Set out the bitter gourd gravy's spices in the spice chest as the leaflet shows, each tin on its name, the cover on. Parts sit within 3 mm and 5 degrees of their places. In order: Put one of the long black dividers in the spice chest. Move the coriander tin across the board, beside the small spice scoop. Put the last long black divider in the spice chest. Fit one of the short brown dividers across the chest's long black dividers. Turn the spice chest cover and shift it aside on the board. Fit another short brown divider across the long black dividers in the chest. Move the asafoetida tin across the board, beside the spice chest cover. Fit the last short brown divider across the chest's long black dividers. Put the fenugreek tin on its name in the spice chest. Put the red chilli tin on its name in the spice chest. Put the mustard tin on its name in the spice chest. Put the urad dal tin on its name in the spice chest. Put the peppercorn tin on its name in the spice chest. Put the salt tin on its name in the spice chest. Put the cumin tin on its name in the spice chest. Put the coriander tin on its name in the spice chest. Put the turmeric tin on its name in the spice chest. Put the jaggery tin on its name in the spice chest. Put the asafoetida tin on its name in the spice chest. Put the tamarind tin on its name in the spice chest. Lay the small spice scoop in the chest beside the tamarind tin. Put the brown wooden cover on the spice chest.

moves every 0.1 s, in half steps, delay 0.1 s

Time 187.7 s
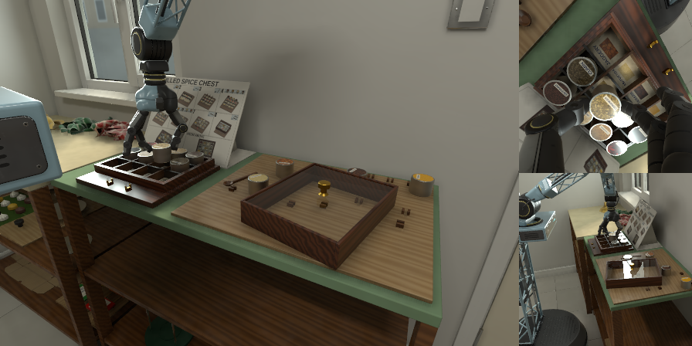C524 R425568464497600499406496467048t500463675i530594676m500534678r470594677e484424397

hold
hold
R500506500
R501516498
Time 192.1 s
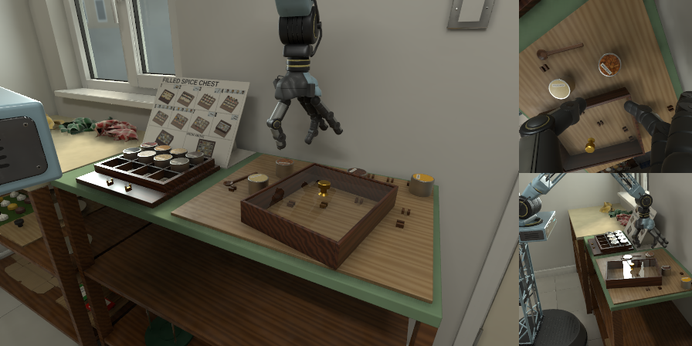C524 R530557446503600501595497532065t500455676i530622660m500543678r470625657e488407375

R602502483501584498500
R601502484501586498500
R600504481499586497500i500504496
R601502484499584497500
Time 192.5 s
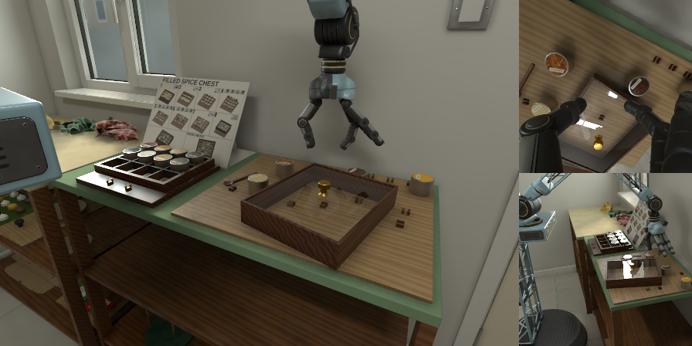C524 R552558442503600499595497469065t500455676i530622659m500543678r470625657e491413378

R599502483498584499500e522544518
R599502483498586499500i500504496e527550516
R602504483499586497500
R601502484499584497500
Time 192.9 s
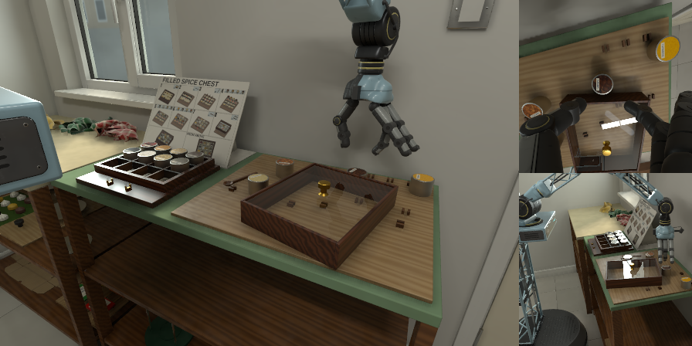C524 R573558439501600497558497418065t500455676i530622660m500543678r470625657e497424382

R600502481499584497500
R602504483499586497500
R599504483499584497500
R595506483499580497500
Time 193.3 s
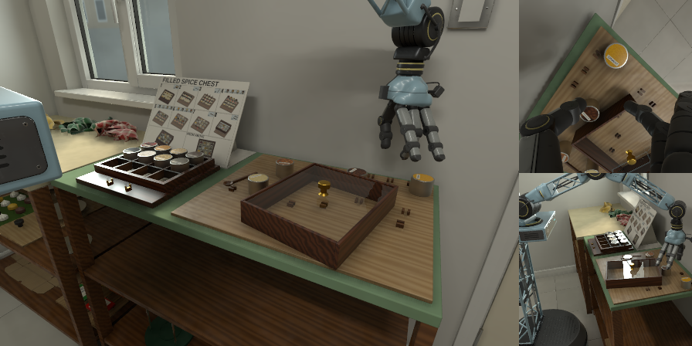C524 R591558436500600497506497400065t500455676i530622660m500543678r470625657e502436385

R586516484499574497500
R571542485499560497500
R550558491500540500500
R525550495500520500500
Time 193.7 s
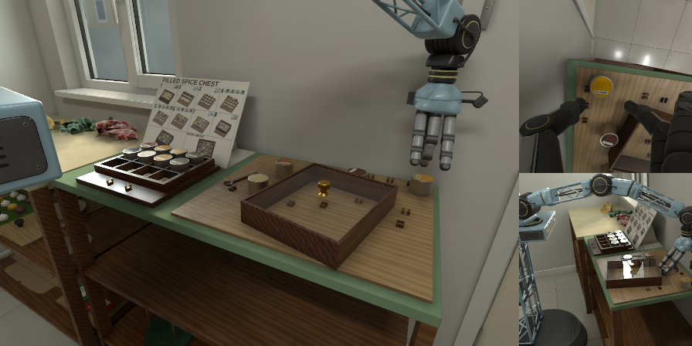C524 R609565433498600496455496411065t500455676i530622660m500543678r470625657e512463384

R508528498
R499512502
R499506502
R500504500
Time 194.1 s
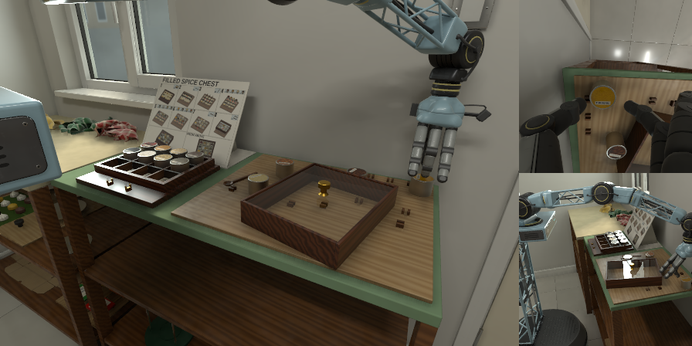C524 R610570432498600497453496412065t500455676i530622660m500543678r470625657e513468384

hold
hold
R499508502
R501518503
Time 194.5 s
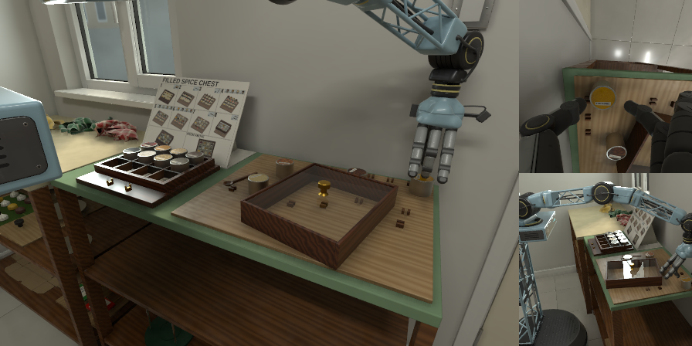C524 R610570432498600497453496412065t500455676i530622660m500543678r470625657e513468384

R501532503
R501538503501502498500
R500532500
R500518500t500502500i500503497m500498500
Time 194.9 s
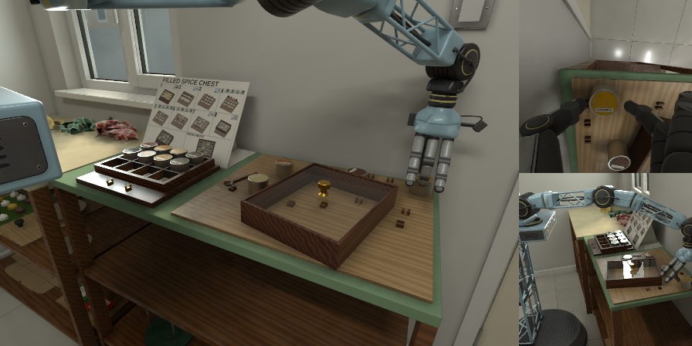C524 R610577433498600497452497412065t500455676i530622660m500543678r470625657e513473385

R500508500t500505500m500495500
R500506500
Rt500505500m500495500
R500502500t500505500m500495500
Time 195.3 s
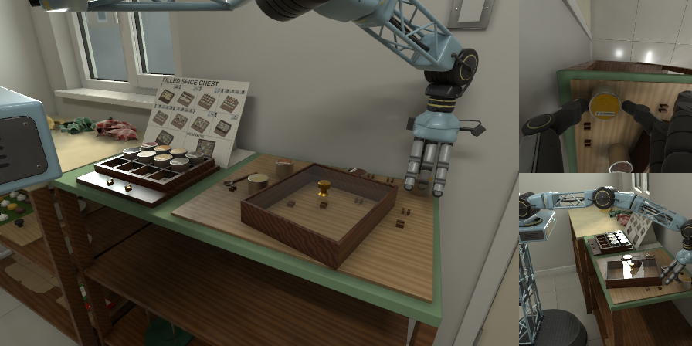C524 R610579433499600497452497412056t500459676i530621660m500539678r470625657e514474385

Rt500505500m500495500
Rt500501500m500499500
Rt500511497i500502498m500482495r500497503
Rt500523493i500498501m500464487r500493506
Rt500533488i500495504m500452478r500493506
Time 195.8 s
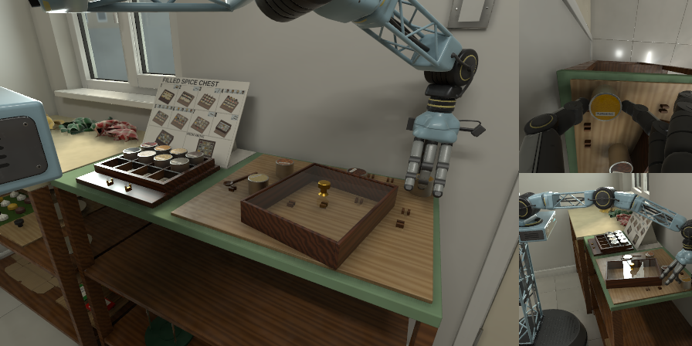C524 R610579433499600497452497412050t500461676i530620661m500535678r470624658e514474385

R500488500t500532489i500494505m500453479r500492506
R498470499t500533489i500495504m500452479r500492506
R497440501i500496503r500492506
R491418503500498500500t500532489r500492505
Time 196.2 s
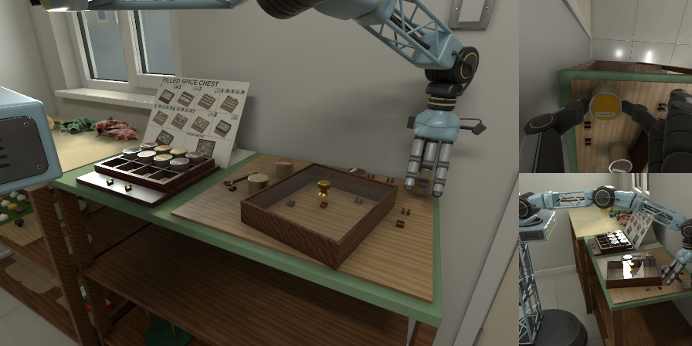C524 R610575433499600497452497412049t500463675i530612668m500535677r470614666e513469385

R467420506499492502500i500497502r500492505
R441434508499488502500r500492505e446396536
R422450512499484502500r500492505e425398555
R408468514498482499500e422404553
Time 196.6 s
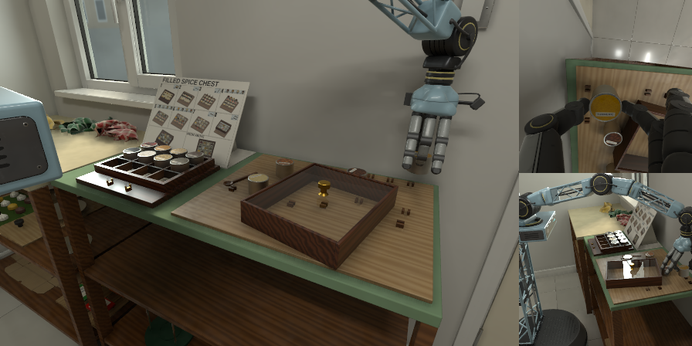C524 R603561434498600497456497410048t500463675i530608670m500535677r470605671e507453388

R398488515498480499500
R385498515499476502500
R374498518499474502500
R368496519499474502500i500499501r500499500
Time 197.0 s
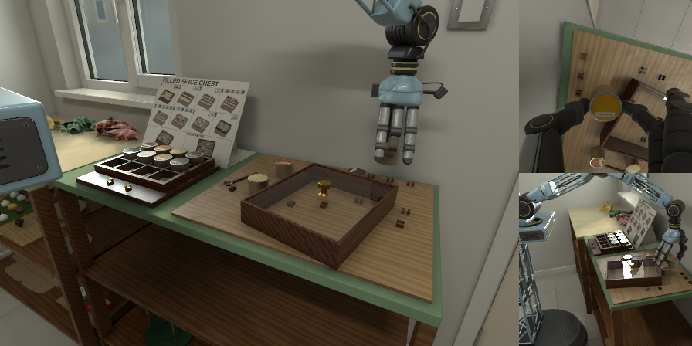C524 R579558438500600497473497404048t500463675i530608670m500535677r470600675e487428397

R367496520499474502500
R370498520499474502500
R370498520499474502500r500497501
R370498520499474502500
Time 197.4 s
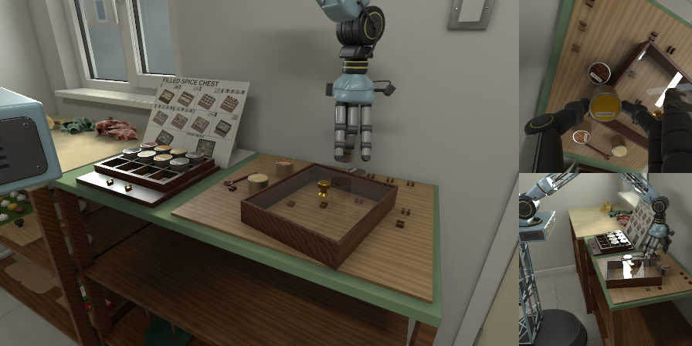C524 R551558441501600497492498400048t500463675i530606672m500535677r470598675e472414399

R370498520499474502500
R370498520499474502500
R368498519499474502500
R368498519499474502500e440462500
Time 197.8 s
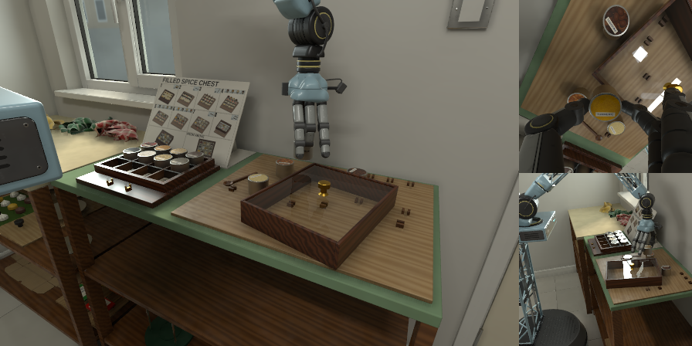C524 R527558445501600497509497400048t500463675i530606672m500535677r470596676e461406400

R370498520499474502500e440466500
R371498518499474502500e438470501
R370498520499474502500e436474502
R370498520500474500500e436476502
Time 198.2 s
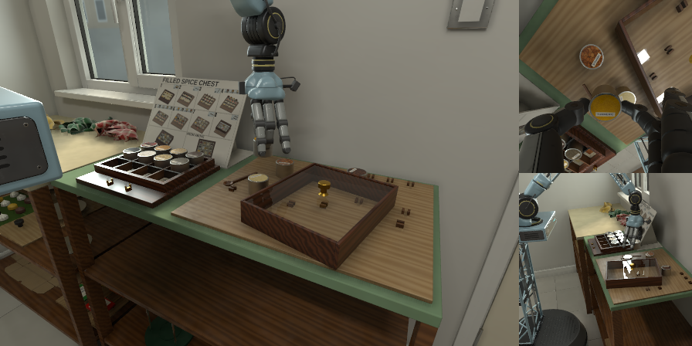C524 R495558450501600497530497405048t500463675i530606672m500535677r470596676e444397400

R371498518500474500500e436478502
R369498517499474502500e437482503
R371500518499474502500e437486503
R370500520499474502500e437488503
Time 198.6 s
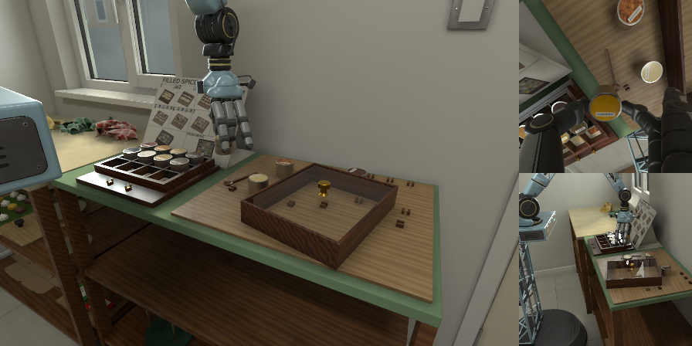C524 R468557454502600497548497412048t500463675i530606672m500535677r470596676e430393400

R370498520499474502500e436490502
R371498518500474500500e436492502
R371500518500474500500
R368498519499474502500
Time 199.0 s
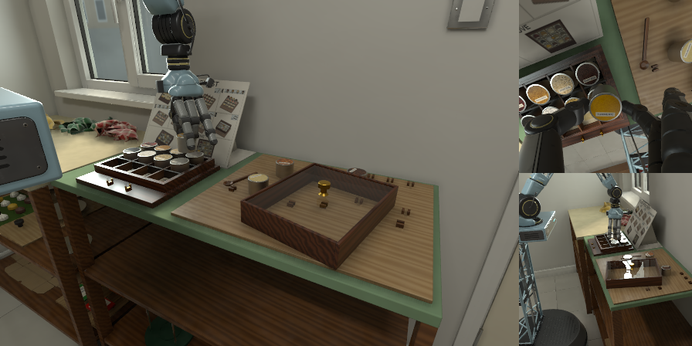C524 R443557457503600498562497422048t500463675i530606672m500535677r470596676e419391401

R368498519499474502500
R371498518502474501500
R371500518502474501500
R371500518499474502500
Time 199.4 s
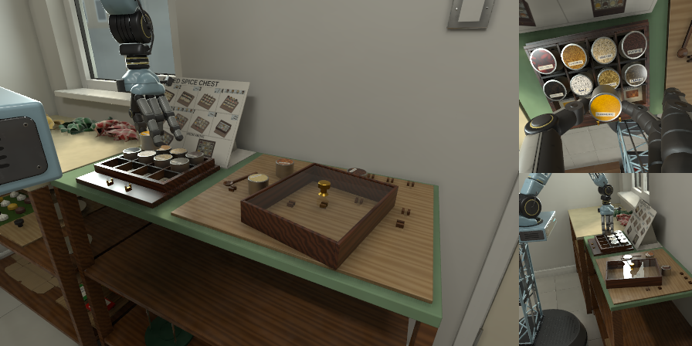C524 R412557462503600498577497437048t500463675i530606672m500535677r470596676e401391401

R375504519499474502500
R408528514502480501500e458524519
R444554508502488501500e473536532
R476552503e487534533
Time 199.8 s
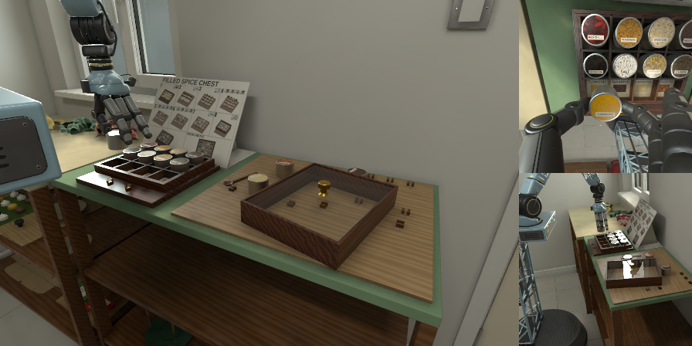C524 R389561465503600499587497450048t500463675i530606672m500535677r470596676e391396405

R493534500e498522520
R501514498e502510511
R503506499e504506505
R502504501e502502504
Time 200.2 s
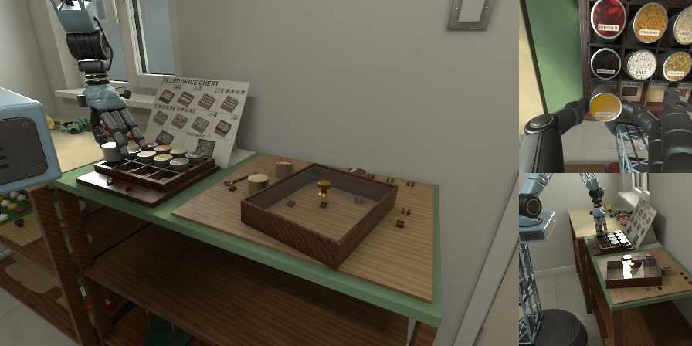C524 R387568465503600499587497451048t500463675i530605672m500535677r470596676e390399408

Re501502503
hold
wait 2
R498506499501500498500
R496516499
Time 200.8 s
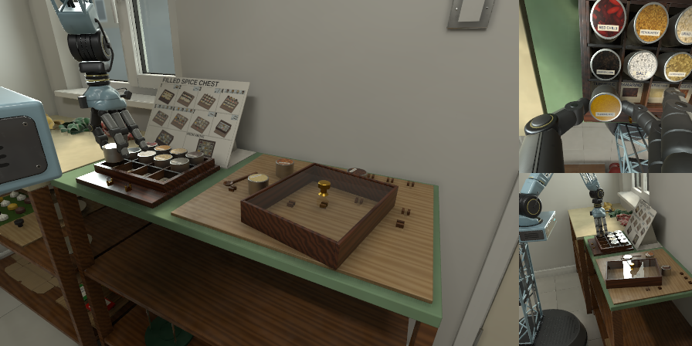C524 R387569465503600499587497451048t500463675i530605672m500535677r470596676e390400409

R496528499
R500534500
R503528499
R500518500t500525493m500462487r500499500
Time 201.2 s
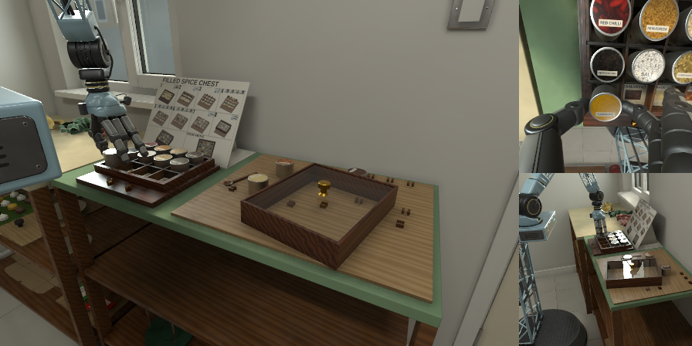C524 R387574465503600499587497451048t500463675i530605672m500535677r470596676e388403411

R500508500t500508498i500501500m500486497
R500504500t500499500m500500501r500501500
Rm500500499r500501500
Rt500499500i500500501m500500499
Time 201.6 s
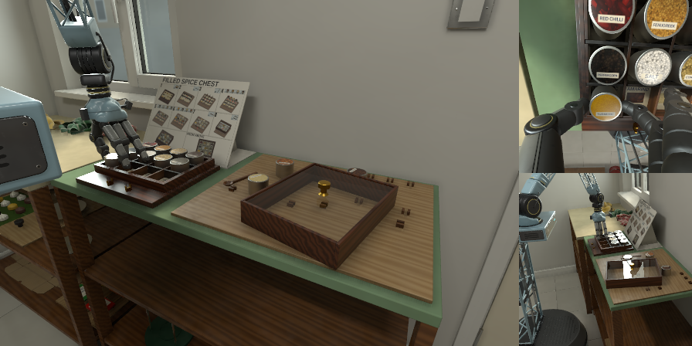C524 R387577465503600499587497451052t500462675i530605672m500537678r470596676e388405413

Rt500499500i500498502
Rt500497500i500499501m500501500
Rt500495500i500506496m500504500r500509495
Rt500495500i500513490m500505500r500517490
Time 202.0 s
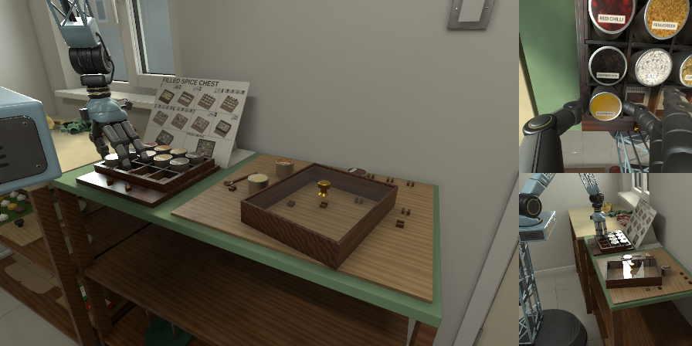C524 R387577465503600499587497451055t500459675i530605672m500538678r470596676e388405413

Rt500497500i500512491r500522486
R503488499i500507495m500502500r500518488
R506472499t500498501i500513489m500502501r500512491
R526452498500496500500i500511491r500506495
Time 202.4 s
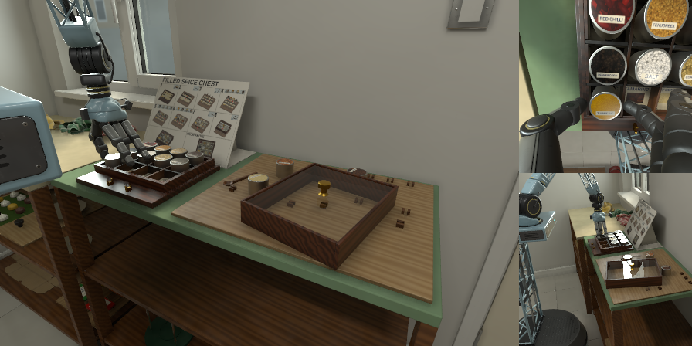C524 R387575466503600499587497451063t500456675i530615665m500542678r470620661e389403412

R552442499500492500500i500507494m500501500r500503497e549458468
R589456498500488500500i500503497r500502498
R620478495499484502500
R632494496499480502500r500501499
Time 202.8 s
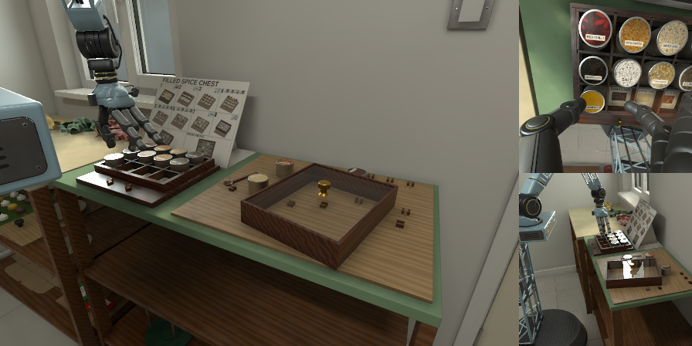C524 R401565465504600500590497457066t500454676i530624658m500543678r470624658e402397407

R637498495500480500500
R635498494500480500500
R634498495500480500500
R636498496500482500500
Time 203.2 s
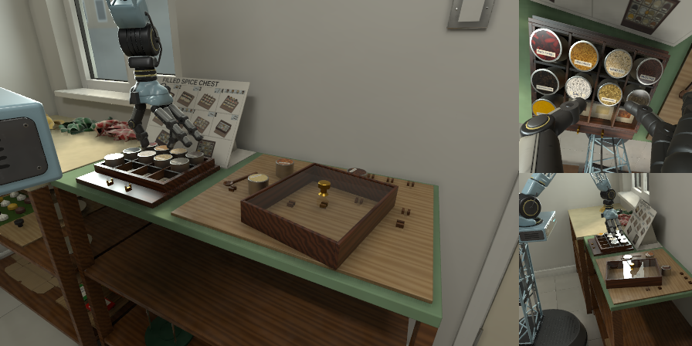C524 R430565464503600500596497472066t500454676i530624657m500543678r470624657e422397406

R636498496500482500500
R636498496500482500500e599512483
R637498495500480500500
R637498495500480500500
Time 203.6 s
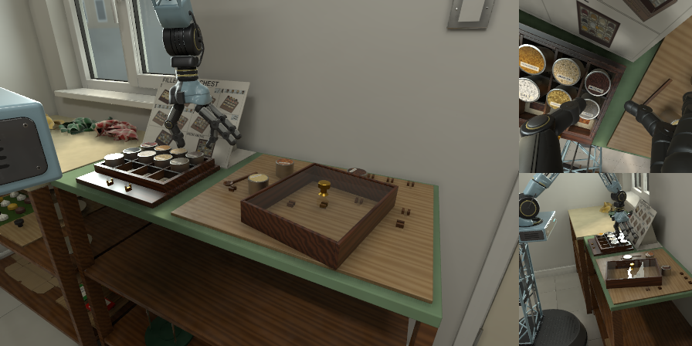C524 R455565464503600500599497484066t500454676i530625657m500543678r470624657e438398404

R634498495500482500500
R634498495500482500500
R636498496500482500500
R636498496500480500500
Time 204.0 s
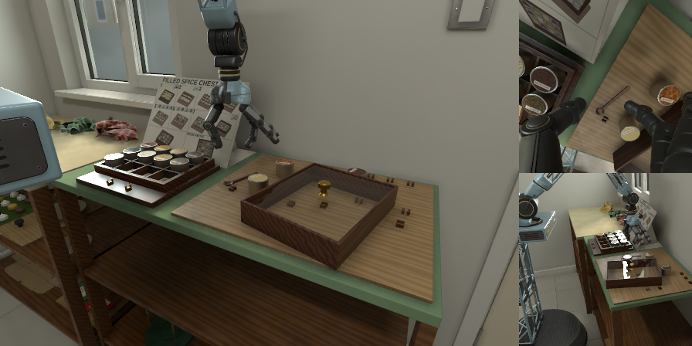C524 R488564462503600500600497500066t500454676i530625657m500543678r470624657e461404397

R633500494501482498500e581534473
R617508496501484498500
R595518495501486498500
R556526500
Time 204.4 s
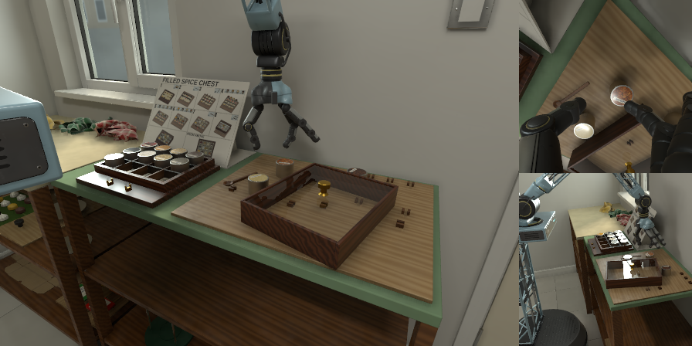C524 R512564462503600500599497512066t500454676i530625657m500544678r470624657e474409393

R522524500
R503516499
R500508500
R500506500500500500500
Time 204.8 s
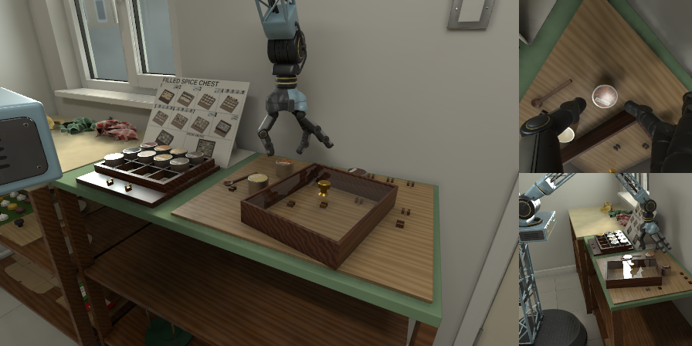C524 R519569462504600501599496515066t500454676i530625657m500544678r470624657e479415394

hold
hold
hold
R498508499
R500518500
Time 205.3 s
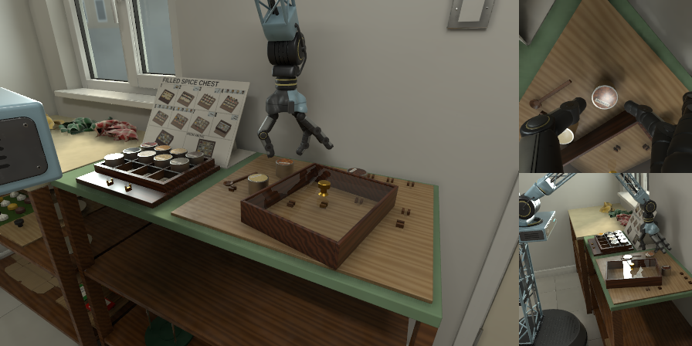C524 R519570462504600501599496515066t500454676i530625657m500544678r470624657e479415394

R500532500
R500538500
R500530500
R500518500t500502500m500498500
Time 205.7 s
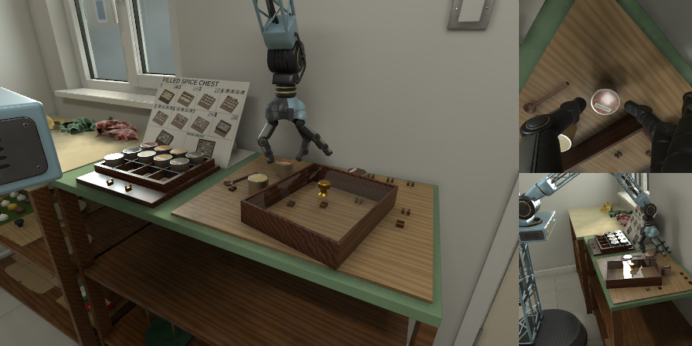C524 R519577462503600500599497516066t500454676i530625657m500544678r470624657e480420397

R500508500t500505500m500495500
R500504500t500505500
Rt500505500m500495500
R501502498t500506500m500495500
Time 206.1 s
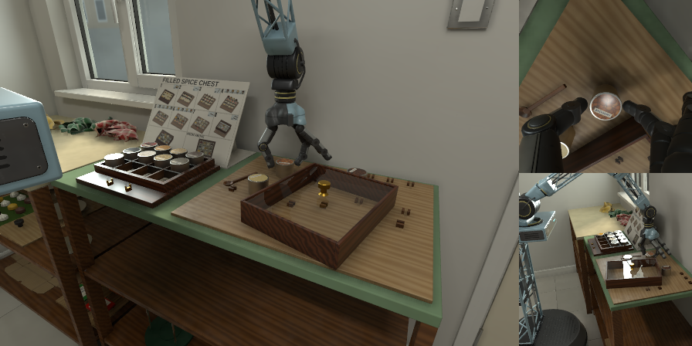C524 R519579462503600501599497515058t500458676i530625657m500540678r470624657e481421397

Rt500506500m500495500
Rt500506499m500495500
Rt500506498i500499501m500491498r500499501
Rt500518495i500494505m500472492r500495505
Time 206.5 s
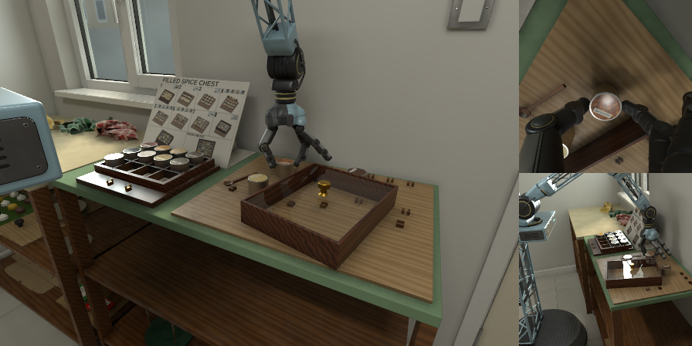C524 R519579461504600501599496515052t500462676i530625657m500537678r470624657e481421397

R500498500t500529490i500493506m500456482r500493506
R500486500t500532489i500492506m500452479r500493506
R500468500t500533488i500492506m500452478r500492506
R497440501t500533488i500492506r500492506
